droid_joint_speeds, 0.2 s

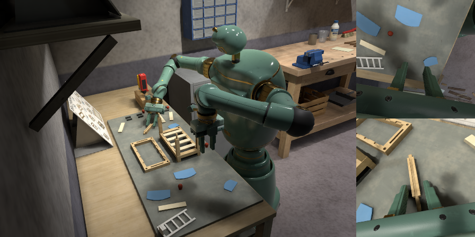R joints 101 78 -110 124 -117 30 0, 507 -253 29, 51 50 -70, 70 -71 0, 32. L joints 128 64 -96 114 -118 124 -83, 462 309 199, 1 0 -100, -100 0 -1, 32. Torso joints 210. Base. Camera 852 991 763, -33 -81 -48, -91 41 -7

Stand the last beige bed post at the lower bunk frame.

[-0.01, 0.00, 0.00, 0.00, -0.01, 0.00, 0.01, 1.00, 0.00, 0.00, 0.00, 0.00, 0.00, 0.00, 0.00, 0.71, 0.000, 0.000, 0.000, 0.00]
